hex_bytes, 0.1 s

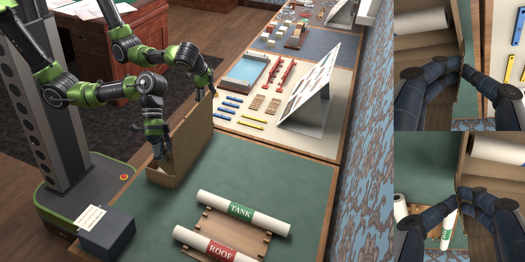R -92 697 741, 21 98 -4, 19 0 98, 0, tips 0 -7 143, 12 5 145, -12 7 145. L 56 697 1048, 17 98 -13, 64 -1 76, 0, tips 0 7 143, 12 -4 145, -12 -6 146. Base. Camera 843, 1 62 78, 100 -2 0

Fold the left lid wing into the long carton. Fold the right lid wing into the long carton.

83C82080B82F75B92CFFF80080080080080080080080080083E7D88097D07706BCFFF800800800800800800800800800800800800
